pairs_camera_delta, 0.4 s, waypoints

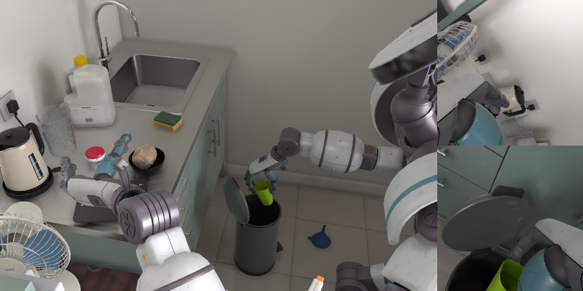R 175 173 1647, 15 82 55, -94 -7 35, 51, tips 22 20 153, 30 92 154, 5 92 154. L -263 17 890, -13 -60 79, 91 -38 -14, 119, tips 21 13 152, 30 -130 154, 6 -130 154. Camera 1599, 0 -79 -61

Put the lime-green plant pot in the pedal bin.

R: position x=+3 y=+121 z=+89 rotation rx=-3.7 ry=+5.1 rz=-1.5 grip=-15 thumb thumb_x=+1 thumb_y=+9 thumb_z=-1 index index_x=+0 index_y=-7 index_z=-1 middle middle_x=+0 middle_y=-3 middle_z=-1 | L: position x=+0 y=+0 z=+0
